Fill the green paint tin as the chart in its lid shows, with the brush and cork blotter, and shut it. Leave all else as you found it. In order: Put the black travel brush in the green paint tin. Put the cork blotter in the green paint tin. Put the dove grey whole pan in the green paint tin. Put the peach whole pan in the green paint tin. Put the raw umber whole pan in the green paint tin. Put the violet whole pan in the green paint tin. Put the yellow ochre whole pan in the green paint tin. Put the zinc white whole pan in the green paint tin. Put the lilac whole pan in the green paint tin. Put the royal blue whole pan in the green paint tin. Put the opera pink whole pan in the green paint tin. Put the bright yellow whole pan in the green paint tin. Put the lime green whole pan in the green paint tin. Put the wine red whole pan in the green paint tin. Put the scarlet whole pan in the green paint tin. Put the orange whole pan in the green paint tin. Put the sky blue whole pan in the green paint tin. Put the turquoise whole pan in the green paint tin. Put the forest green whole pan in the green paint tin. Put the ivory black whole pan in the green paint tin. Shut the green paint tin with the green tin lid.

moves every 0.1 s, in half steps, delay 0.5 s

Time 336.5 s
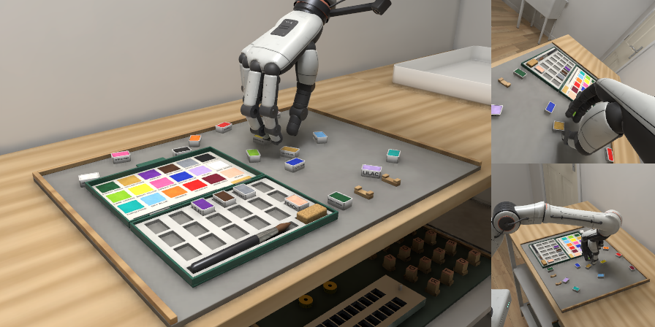C524 R516571442499600499423498436027t521542676i534591678m509590678r486557594l470556585e579488375

Rt500502500i500499500m500498500r500501497l500501497
Rt500502500r500500496l501500496
Rt500502500i500498500m500498500r500500496l501501496
Rr500501496l500501497
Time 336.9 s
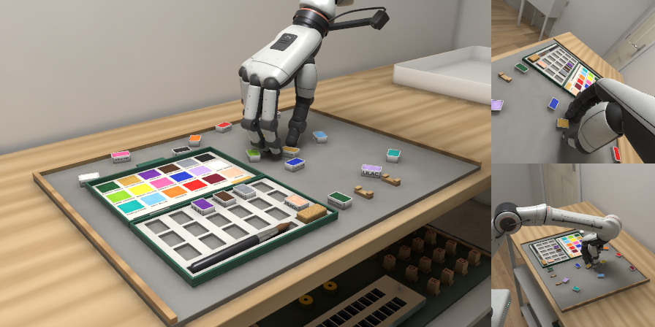C524 R516577442499600499423498436023t522544676i534589678m509589678r486557592l470556584e579489376

Rt500499501i500500501r500500506l500499505
Rt500503500i500497500m500496500
Ri500496500
Rt500504500i500495500
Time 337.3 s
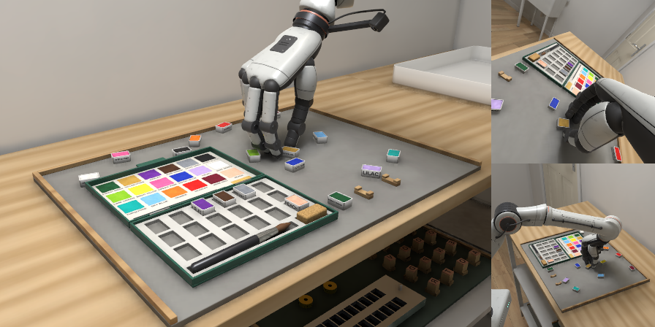C524 R515578442499600499423498436019t522547676i533588677m509587677r486557589l470556580e579489376

Rt500501500i500500499m500501500
Rt500504499i500499499m500500499r500501497l500501497
Rr500500496l501500496
R502498498t500505499i499497500m500498500r500500496l501501496
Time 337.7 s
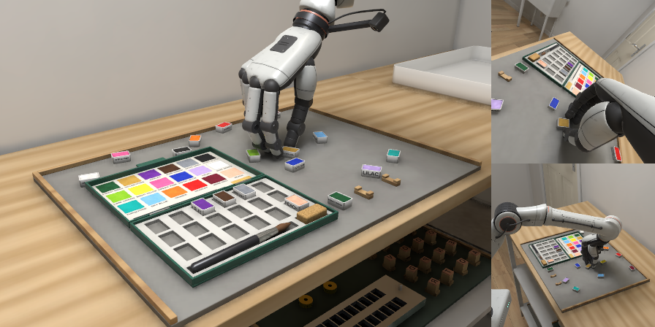C524 R515578442499600499423498436017t522547676i533587678m509585678r486557592l470555583e579489376

R502492498r500500496l501501496
R502486500i499496499r500500496
R502480500i500495499m500499500r500500496l500501497
R500474496502500502500t501504499m500499500r499501497l500501497
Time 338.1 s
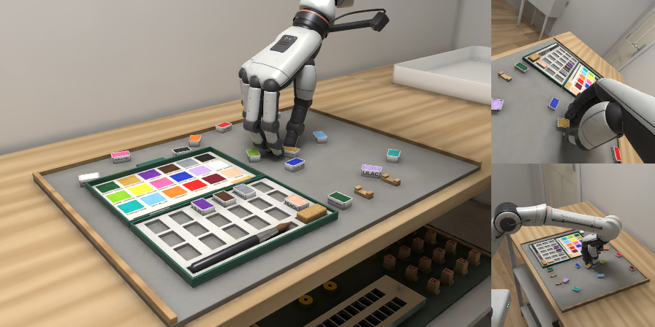C524 R515578442499600499423498436014t522548677i534586678m509583677r486557594l470555584e579489376

R490466479502504504500
R476462458505508506500t501505499m500499500r499502498
R460466431509512507500
R446474412511518509500
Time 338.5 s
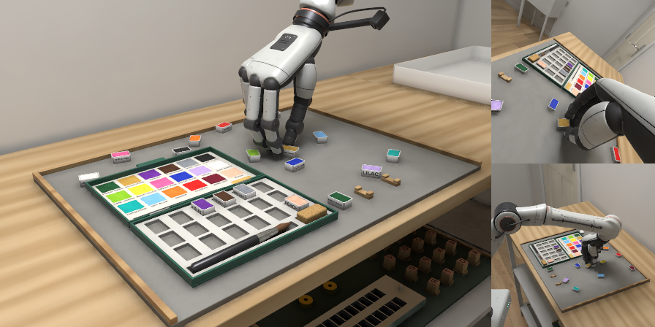C524 R515577442499600499423498436012t521550676i533586678m509581677r486557588l470557579e579489375

R441482403513520511500
R441486403513520511500
R441490401513520513500
R439494397515520513500
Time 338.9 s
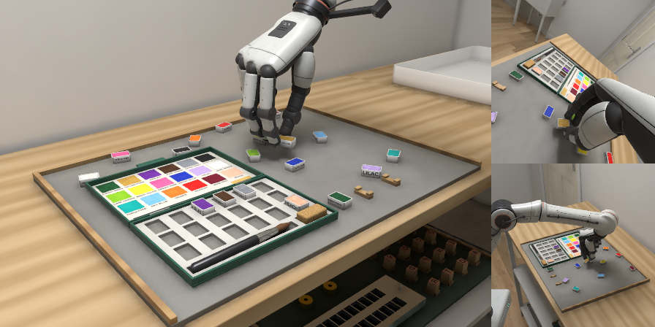C524 R513570438496600501421498438011t521550677i534585679m509580677r486558585l470558576e580485370

R441498399515520511500
R441502401515518511500
R444506409513518511500t502504499i498495499
R451510418511516509500
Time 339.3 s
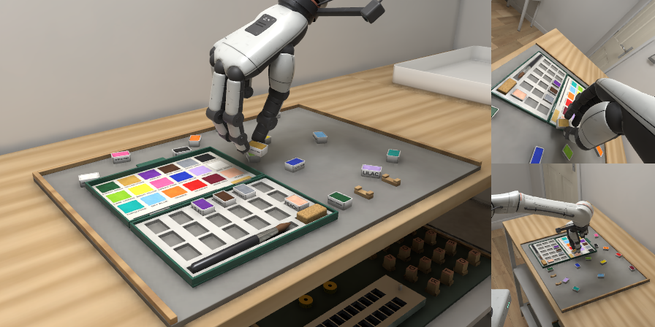C524 R501567422492599510415498448011t521550677i534585679m509580677r486559584l469558576e585475350

R465514441509510507500
R479516464507506505500
hold
R500502496
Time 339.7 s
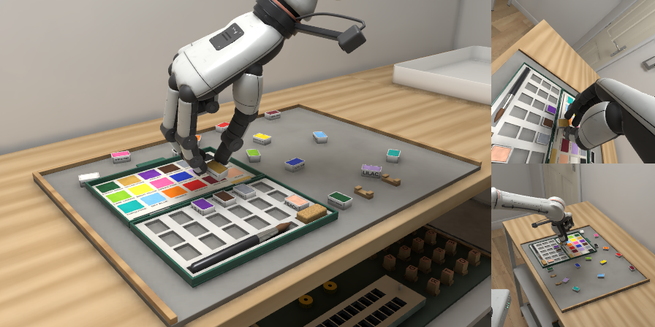C524 R486566399487596524407497463011t521550677i534585679m509580677r486559584l469558576e593470333

hold
hold
R500512504492500501500
R501526506484502501500
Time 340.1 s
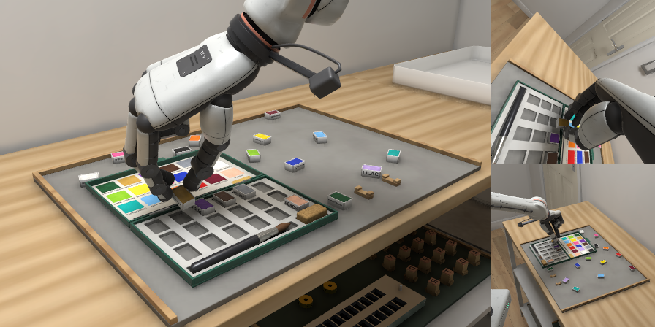C524 R477569386486594532404495472011t522550677i533585679m509580677r486559584l469558576e596470328

R500522504
R502508498
R503500494
Rt501503499i500496499
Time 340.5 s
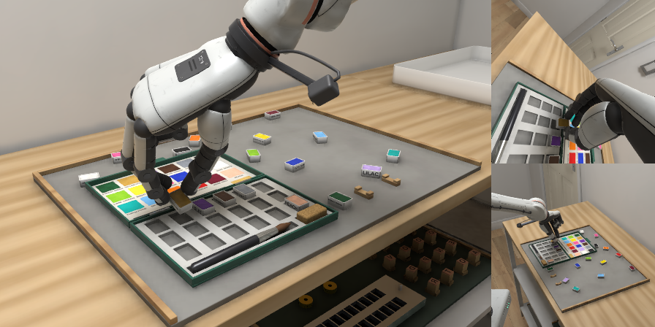C524 R477570386485594532404494472011t522550677i533585679m509580677r486559584l469558576e597470327

R504500498t500501500i500499500
R502500498t500499500i500501500m500501500
R502500498t500499500i499502500m500502500
Rt501498500i500502500m500503500
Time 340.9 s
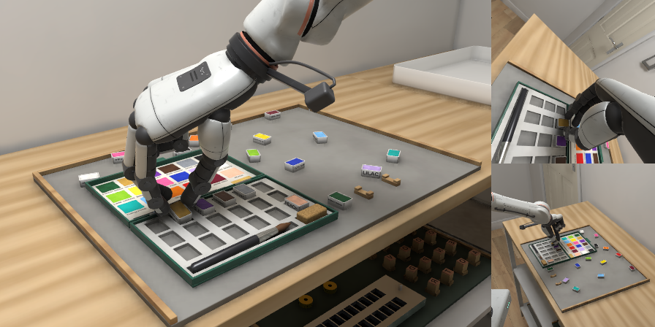C524 R477574386485596525404492473011t522550677i533585679m509580677r486559584l469558576e593470330

Rt501497500i500503500m500503500
Rt501495500i500503500m500504500
hold
Rt500495500
